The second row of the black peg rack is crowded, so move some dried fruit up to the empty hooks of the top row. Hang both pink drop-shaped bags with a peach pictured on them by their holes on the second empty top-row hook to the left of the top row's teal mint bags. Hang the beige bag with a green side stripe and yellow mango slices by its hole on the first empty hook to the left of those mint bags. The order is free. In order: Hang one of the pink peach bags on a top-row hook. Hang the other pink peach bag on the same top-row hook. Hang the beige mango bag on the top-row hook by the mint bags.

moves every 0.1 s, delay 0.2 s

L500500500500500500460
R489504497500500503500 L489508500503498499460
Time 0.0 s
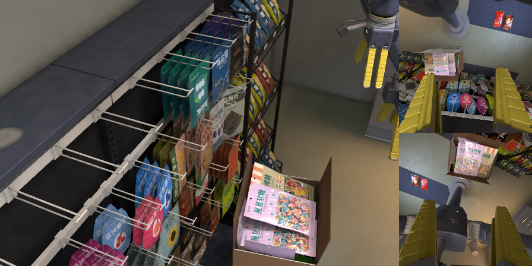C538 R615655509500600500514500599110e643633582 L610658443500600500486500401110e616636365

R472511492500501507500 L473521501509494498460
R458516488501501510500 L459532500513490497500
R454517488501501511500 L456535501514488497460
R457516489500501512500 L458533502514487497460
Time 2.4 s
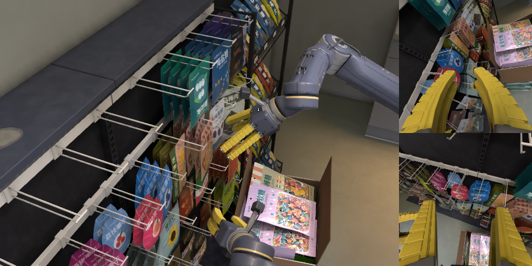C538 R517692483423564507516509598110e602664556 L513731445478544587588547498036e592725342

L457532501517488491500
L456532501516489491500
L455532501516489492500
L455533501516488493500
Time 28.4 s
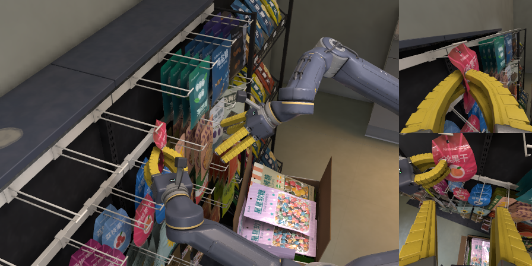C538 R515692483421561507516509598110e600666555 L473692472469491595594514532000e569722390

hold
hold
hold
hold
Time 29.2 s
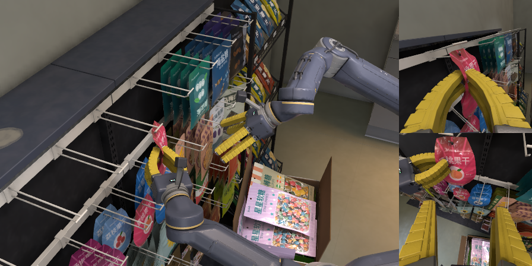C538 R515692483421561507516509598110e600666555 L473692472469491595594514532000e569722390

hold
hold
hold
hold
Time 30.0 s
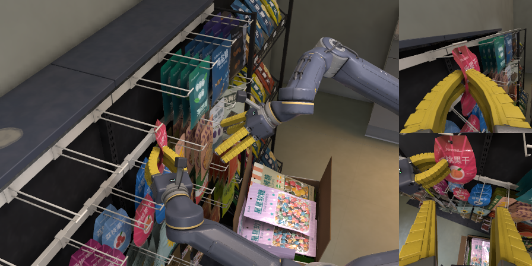C538 R515692483421561507516509598110e600666555 L473692472469491595594514532000e569722390

hold
hold
hold
hold
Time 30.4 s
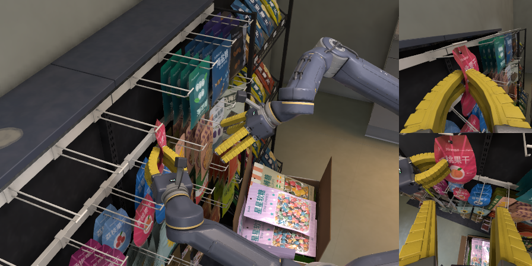C538 R515692483421561507516509598110e600666555 L473692472469491595594514532000e569722390

hold
hold
hold
hold
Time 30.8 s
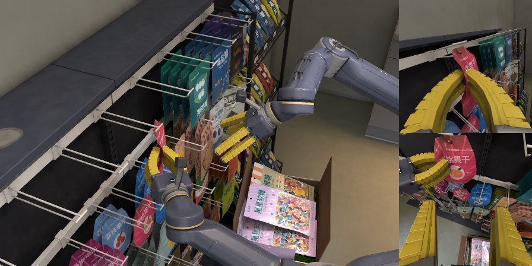C538 R515692483421561507516509598110e600666555 L473692472469491595594514532000e569722390

hold
hold
hold
hold
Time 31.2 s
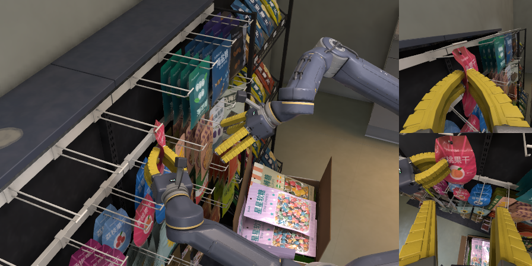C538 R515692483421561507516509598110e600666555 L473692472469491595594514532000e569722390

L501502500
L501504500
L498504500
L495501500
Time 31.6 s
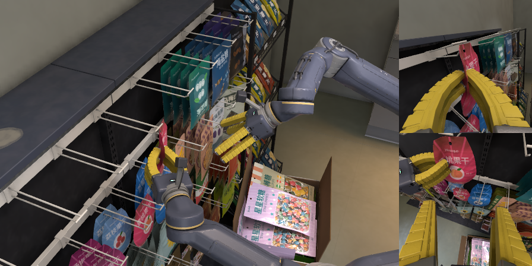C538 R515692483421561507516509598110e600666555 L473692472469492595594514532000e569723390

L493500501
L494499502
L496500502
hold
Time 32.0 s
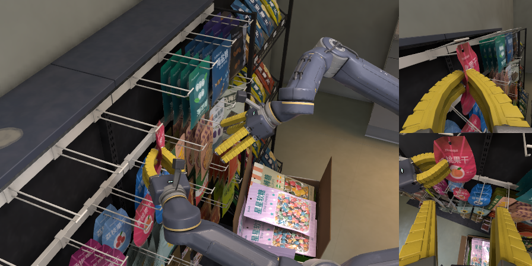C538 R515692483421561507516509598110e600666555 L471693472470491595594514531000e569722392

hold
hold
hold
hold
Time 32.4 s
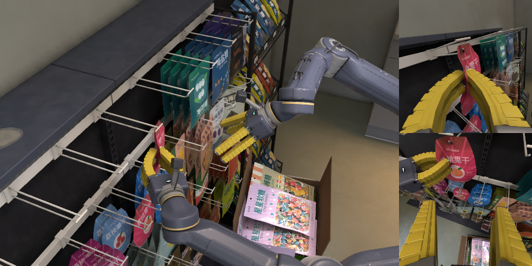C538 R515692483421561507516509598110e600666555 L470693473469491595594514532000e568721394

hold
hold
hold
hold
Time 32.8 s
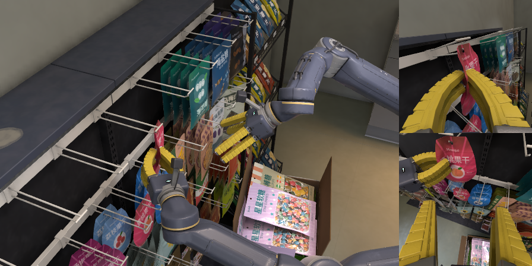C538 R515692483421561507516509598110e600666555 L470693473469491595594514532000e568721394

hold
hold
hold
hold
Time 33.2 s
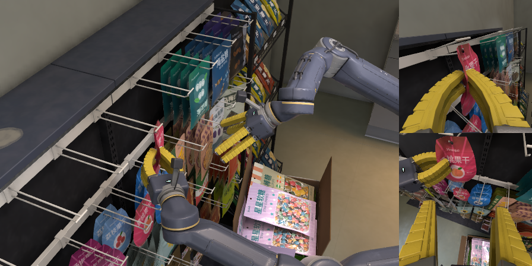C538 R515692483421561507516509598110e600666555 L470693473469491595594514532000e568721394

hold
hold
hold
hold
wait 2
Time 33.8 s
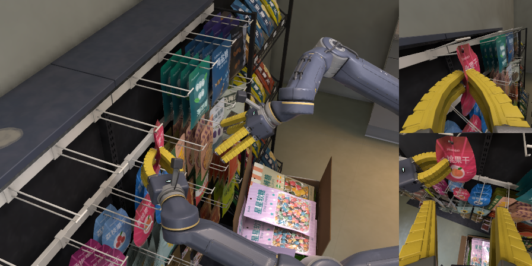C538 R515692483421561507516509598110e600666555 L470693473469491595594514532000e568721394

hold
hold
hold
hold
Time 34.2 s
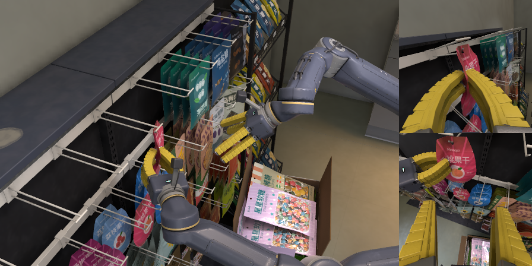C538 R515692483421561507516509598110e600666555 L470693473469491595594514532000e568721394

hold
hold
hold
hold
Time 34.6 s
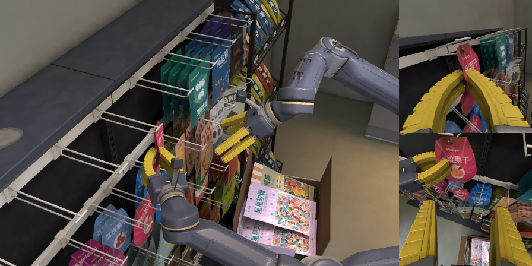C538 R515692483421561507516509598110e600666555 L470693473469491595594514532000e568721394

hold
hold
hold
hold
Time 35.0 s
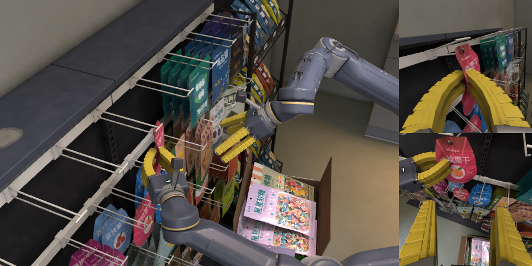C538 R515692483421561507516509598110e600666555 L470693473469491595594514532000e568721394

L496501501500496500500
L492502503500493500500
L489502505501492500500
L487502506501493500500
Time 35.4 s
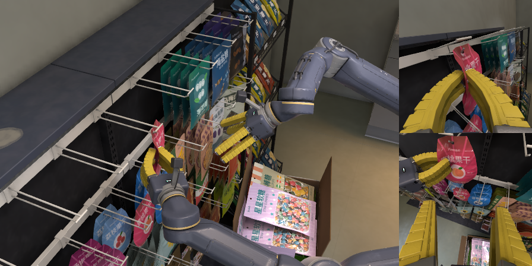C538 R515692483421561507516509598110e600666555 L469693473466492594593514535000e568722394

L485501507500495500500
L484500508500496500500
L483499509500496500500
L484500508500496500500
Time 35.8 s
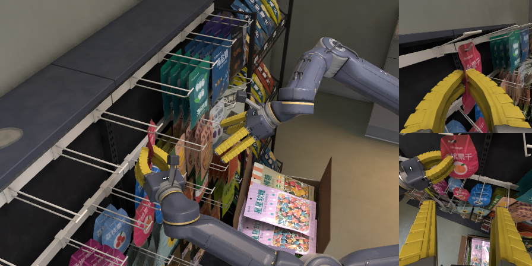C538 R515692483421561507516509598110e600666555 L464694475459491591590514542000e568722396

L490499505
hold
hold
hold
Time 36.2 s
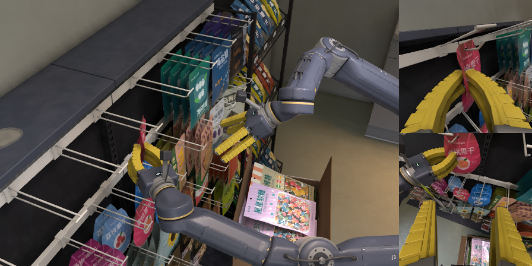C538 R515692483421562507516509598110e600666555 L459694478455491589588514546000e567718405

hold
L500500500500500500540
hold
hold
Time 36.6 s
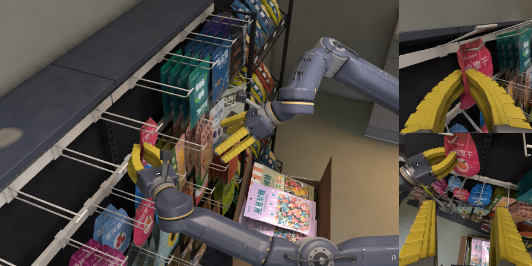C538 R515692483421561507516509598110e600666555 L459694478455491589588514546000e567718405

hold
hold
hold
hold
